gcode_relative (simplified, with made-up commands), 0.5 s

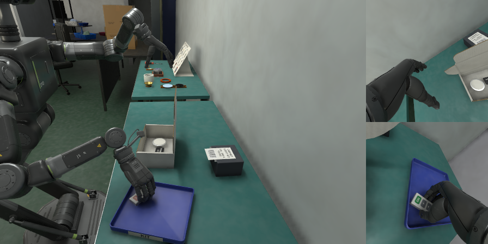R 454 -411 22, 0 0 -100, 68 -73 0, 34, tips 16 21 125, 21 70 126, 4 71 125, -13 69 122, -28 68 109. L 563 37 360, 0 0 -100, -100 0 0, 96, tips 15 12 123, 21 -106 124, 4 -106 125, -13 -107 122, -28 -104 102. Base. Camera 464 -977 616, 19 86 -48, 98 -20 3

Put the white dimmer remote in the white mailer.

T1 G91 G1 X0.4 Y2.8 Z23.7 A0.1 B0.1 C0.8 S17.2
T1 M100 (thumb) 1.0 14.6 -5.8
T1 M100 (index) -0.1 -10.2 -2.5
T1 M100 (middle) 0.8 -6.8 -1.4
T1 M100 (ring) 0.4 -2.6 -1.3
T1 M100 (little) -0.1 -1.2 0.5
